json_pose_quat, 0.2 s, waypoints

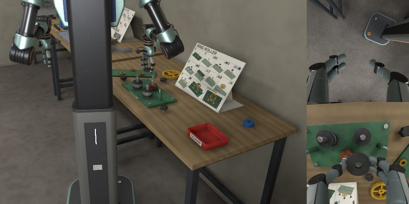R 272 -308 1000, 0 0 -100, 93 38 0, 51, tips 0 -35 145, 12 33 146, -12 34 146. L 283 271 1041, 0 0 -100, -95 -33 0, 55, tips 0 37 145, 12 -35 147, -12 -36 147. Base. Camera -1534 -87 1687, 89 -13 -45, -13 -99 3
{"right": {"position": [0.272, -0.308, 1.000], "rotation": [0.002, -0.558, -0.830, -0.001], "gripper": 0.051, "thumb": [0.000, -0.035, 0.145], "index": [0.012, 0.033, 0.146], "middle": [-0.012, 0.034, 0.146]}, "left": {"position": [0.283, 0.271, 1.041], "rotation": [0.001, -0.814, 0.580, -0.001], "gripper": 0.055, "thumb": [0.000, 0.037, 0.145], "index": [0.012, -0.035, 0.147], "middle": [-0.012, -0.036, 0.147]}, "base": [0.000, 0.000, 0.000]}

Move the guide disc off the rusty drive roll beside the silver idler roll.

{"right": {"position": [0.307, -0.282, 0.986], "rotation": [0.001, -0.557, -0.830, 0.000], "gripper": 0.036, "thumb": [0.000, -0.009, 0.138], "index": [0.012, 0.013, 0.141], "middle": [-0.012, 0.013, 0.141]}, "left": {"position": [0.283, 0.272, 1.041], "gripper": 0.056, "thumb": [0.000, 0.038, 0.145], "index": [0.012, -0.036, 0.147]}}
